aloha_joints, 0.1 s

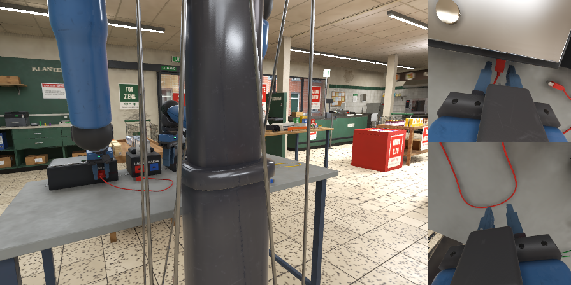R joints -20 5 105 2 -104 -24, 452 -70 98, 7 7 -100, 71 -71 0, 28. L joints -5 13 82 -2 -75 5, 594 181 44, 34 1 -94, 0 -100 -1, 32. Torso joints 803. Base. Camera -471 221 320, 86 -48 -15, -49 -87 -1
[-0.082, 0.232, 1.429, -0.035, -1.314, 0.083, 0.34, -0.349, 0.083, 1.829, 0.043, -1.821, -0.426, 0.30, 0.803, 0.000, 0.000, 0.000]

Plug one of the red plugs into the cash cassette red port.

[-0.082, 0.231, 1.427, -0.034, -1.311, 0.082, 0.37, -0.349, 0.084, 1.828, 0.043, -1.821, -0.426, 0.30, 0.803, 0.000, 0.000, 0.000]
